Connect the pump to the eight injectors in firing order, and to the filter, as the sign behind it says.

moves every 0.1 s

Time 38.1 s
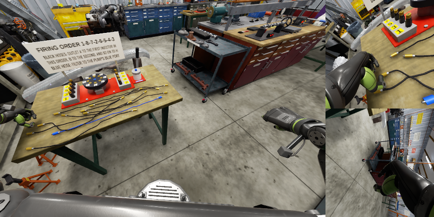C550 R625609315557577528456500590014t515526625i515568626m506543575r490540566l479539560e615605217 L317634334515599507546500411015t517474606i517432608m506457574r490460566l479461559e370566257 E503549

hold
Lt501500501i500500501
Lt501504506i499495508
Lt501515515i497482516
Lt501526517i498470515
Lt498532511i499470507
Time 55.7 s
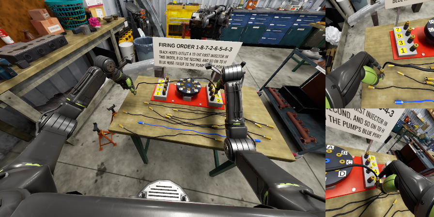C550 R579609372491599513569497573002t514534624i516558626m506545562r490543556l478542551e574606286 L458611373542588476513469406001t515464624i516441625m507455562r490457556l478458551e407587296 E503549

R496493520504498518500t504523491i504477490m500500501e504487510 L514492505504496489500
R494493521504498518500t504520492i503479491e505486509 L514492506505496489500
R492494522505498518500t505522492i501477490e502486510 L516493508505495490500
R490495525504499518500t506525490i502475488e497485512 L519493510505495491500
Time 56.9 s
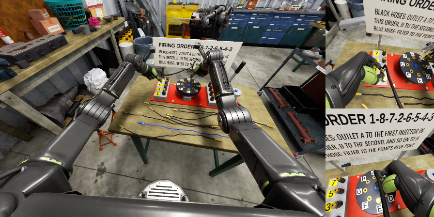C550 R546606406453586521564516575001t514535624i516557626m506545563r490543556l478542551e561582303 L497607397564576492516476404001t514464624i518441626m507455562r490457556l478458551e438582309 E503549

R479507513507500501500t505517494i502484494 L520507518507499501500t505472488i504528486
R490506505509500501500t505519493i503481492 L509505508509499502500
R496505501509500502500t505522492i504478491 L502505502509500502500t505476490i505525489
R498504500508500502500t503515495i503485494 L501504500508500502500t504484494i503517493
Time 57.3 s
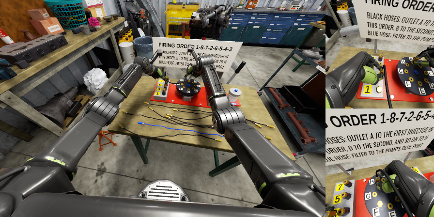C550 R540609410452583529563510577001t516535624i516558626m506545562r490543556l478542551e558585302 L503610403563578499517485403000t514464624i516441625m507455562r490457556l478458551e444581309 E503549

R499505499506500501500 L500504500506500501500t503488496i502513496
R499505499504501501500 L500504500504500501500
R499503499t502515495 L500502499
L500500498501500500500i502514495
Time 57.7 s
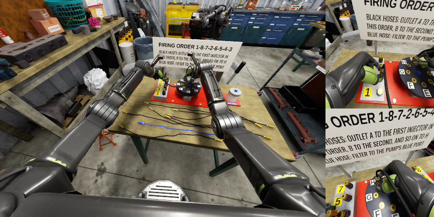C550 R539612411451579536564505577002t516535624i517558626m506545562r490543556l478542551e558589300 L503612404562579505516493402001t515464624i516441626m507455562r490457556l478458551e444584308 E503549

hold
hold
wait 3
R500498498 L499499498
hold
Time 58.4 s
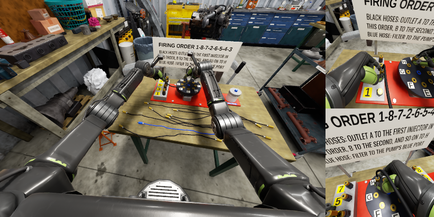C550 R539612411451579536564505577002t516535624i517558626m506545562r490543556l478542551e558589300 L503612404562578505516493402001t515464624i516441626m507455562r490457556l478458551e443584308 E503549

hold
L500498498
hold
R500501498501500498500 L499500498501500501500
R498505498503500494500 L499503497504500502500
R497509498504500493500 L499505496504500501500
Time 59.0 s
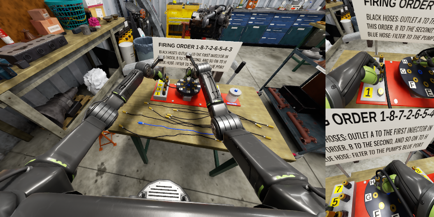C550 R539614411455581538564500577002t516535624i517558626m506545562r490543556l478542551e558590299 L503613403560579508516497401001t515464624i516441626m507455562r490457556l478458551e442585308 E503549

R498510499 L500505497
R500507499 L500503498501500500500
hold
R500500498
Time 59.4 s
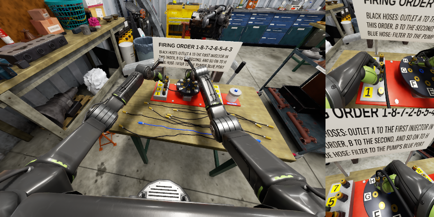C550 R539617411457581539564498577002t516535624i517558626m506545562r490543556l478542551e558592299 L503615403560579509516498401001t515464624i516441626m507455562r490457556l478458551e442587307 E503549

hold
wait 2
R500499498 L500500498
R500500498 L500501498
R500501498 L500502498
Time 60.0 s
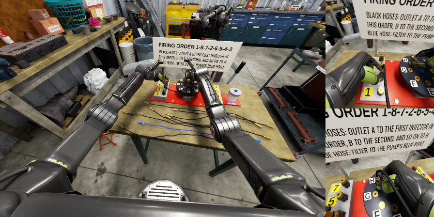C550 R539617411456581539564498577002t516535624i517558626m506545562r490543556l478542551e558592298 L503616403560579509516498401001t515464624i516441626m507455562r490457556l478458551e442587307 E503549

R500502498 L500502498
R499503498 L500502498
R500503498 L500503498
R500503498
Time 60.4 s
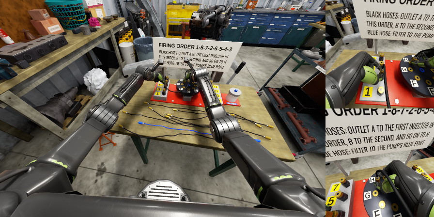C550 R539618411456581539564497577002t516535624i517558626m506545562r490543556l478542551e558593299 L503616403561579509516498401001t515464624i516441626m507455562r490457556l478458551e442588307 E503549

Rt501517494i502481493m500500501 Lt502486495i503515494
Rt501520493i503478492 L500502499t502483494i503518493m500500501
Rt501523491i504476490 Lt503480492i504520491
Rt502526489i505473488 Lt503477490i504522490
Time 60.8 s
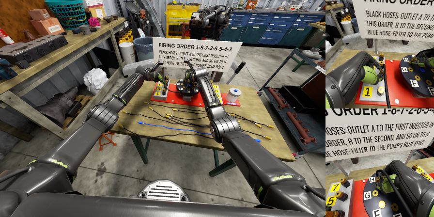C550 R539618411456581539564497577001t516535624i517558626m506545563r490543556l478542551e558593299 L503617404561579509516498401001t515464624i517442625m507455563r490457556l478458551e442588307 E503549

Rt502529488i505470486 Lt503474489i504525489
Rt503530487i505469485 Lt503472487i504527487
hold
hold
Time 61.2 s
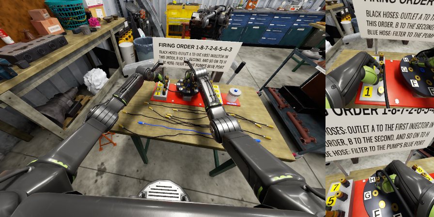C550 R539618411456581539564497577001t516535624i516558626m506545563r490543556l478542551e558593299 L503617404561579509516498401000t515464624i516441625m507455563r490457556l478458551e442588307 E503549

hold
R500503499 L499503498
R500505498t504535482i507464480 L499505498t505467484i507533482
R500506498t504536481i507463479 L499507498t505466483i507534481
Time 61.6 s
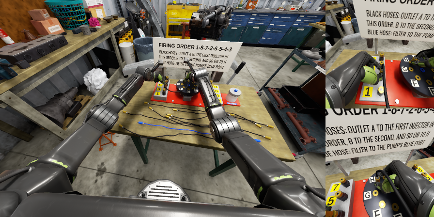C550 R539618412456581539564497577001t516535624i516558626m506545563r490543556l478542551e557593299 L503617404561579509516499401000t515463624i516441625m507455563r490457556l478458551e442588307 E503549

R501507498t504536481 L500508498
Ri508462478
hold
hold
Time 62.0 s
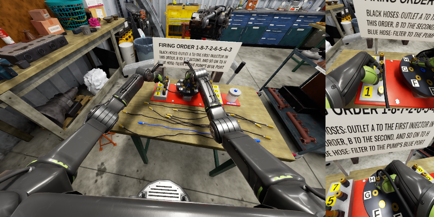C550 R539619412456581540564497577000t516536624i516558626m506545563r490543556l478542551e558593299 L503618404561579509516499401000t516463624i516441625m507455563r490457556l478458551e443588307 E503549

R500507499 L500508498
R500508499
R501509498 L500509498
R501510498 L500510498
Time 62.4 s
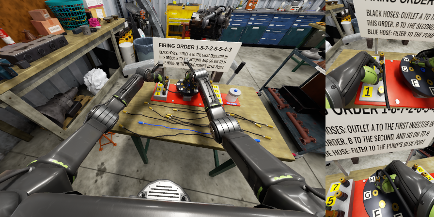C550 R539619412456581540564497577000t516536624i516558626m506545563r490543556l478542551e558593299 L503618404561579509516499401000t516463624i516441625m507455563r490457556l478458551e443588307 E503549

L500510498
R501508498 L500508498
R501508498
hold
hold
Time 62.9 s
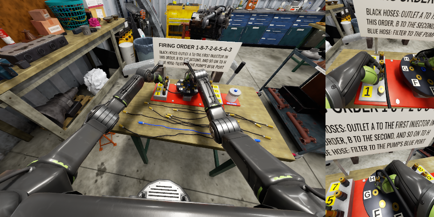C550 R539620412456581540564497577000t516536624i516558626m506545563r490543556l478542551e557593299 L503619404561579510516499401000t516463624i516441625m507455563r490457556l478458551e443589307 E503549

R500503498t501519493i504479492 L500503498t501482493i503519492
R500500498t500501500i500499500 L500500498t500499500i500501500
R500499499t500498500i498502500 L500499498t500502500i500498500
Rt500496500i493504499 Lt501504500i500496500
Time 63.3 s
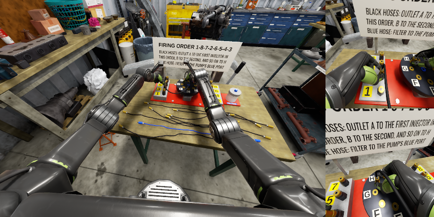C550 R539620411456581539564498577004t515534624i517560627m506545563r490543556l478542551e557593298 L503618403561579509516498401004t516466624i516439626m507455563r490457556l478458551e443588306 E503549

R500498498t500492500i498509499m500499503r500499502l500499501 Lt501506500i500495500m500500502r500501502l500501501
R500497498t500492500i498508498m500499505r500497503l501498505 L500497498t500507500i499494500m500500504r500504504l501503503
R500493498t500492500i499504499m500499504r500498506l500499504 L499493498t499504500i499497500m500501504r500501505l500502505
R500489498t500497500m500500507r500499504l501498504 L499490498m500501507r500501503
